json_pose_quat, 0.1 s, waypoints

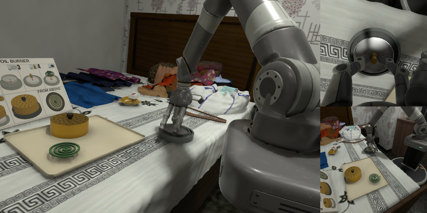R 376 -454 55, 0 0 -100, 8 100 0, 22, tips 0 -24 176, 30 125 157, 0 22 179, -30 125 157. Base. Camera 181 500 413, 28 -92 -28, -94 -32 12
{"arm": {"position": [0.376, -0.454, 0.055], "rotation": [0.000, 0.041, 0.999, -0.001], "gripper": 0.022, "thumb": [0.000, -0.024, 0.176], "index": [0.030, 0.125, 0.157], "middle": [0.000, 0.022, 0.179], "ring": [-0.030, 0.125, 0.157]}, "base": [0.000, 0.000, 0.000]}

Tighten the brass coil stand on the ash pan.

{"arm": {"position": [0.377, -0.454, 0.055], "rotation": [0.000, 0.045, 0.999, 0.000], "thumb": [0.000, -0.023, 0.176]}, "base": [0.000, 0.000, -0.001]}
